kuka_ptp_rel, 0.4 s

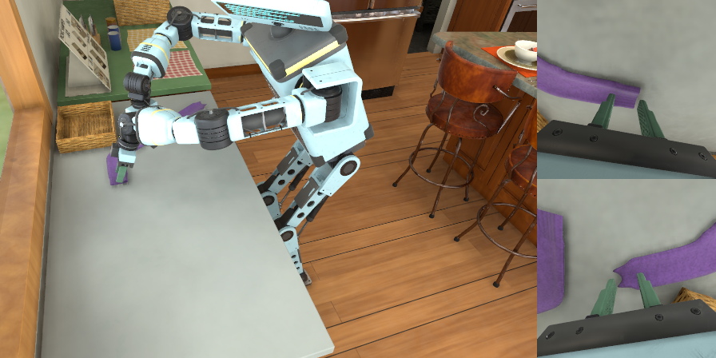R joints 123 28 -118 83 -81 67 -72, 566 -184 831, -1 -1 -100, 83 56 -1, 37. L joints 111 6 -105 57 75 -62 57, 679 42 829, 37 -1 -93, 3 100 0, 40. Torso joints 409. Base. Camera 596 1180 1741, -28 -70 -65, -94 33 5

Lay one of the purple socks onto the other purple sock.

R: PTP_REL {A1 -0.84, A2 -0.10, A3 0.03, A4 -0.57, A5 -0.29, A6 -0.82, A7 -0.44}
R: GRIP(37.1)
L: PTP_REL {A1 -0.60, A2 -0.07, A3 -0.47, A4 -0.27, A5 -0.26, A6 0.73, A7 0.17}
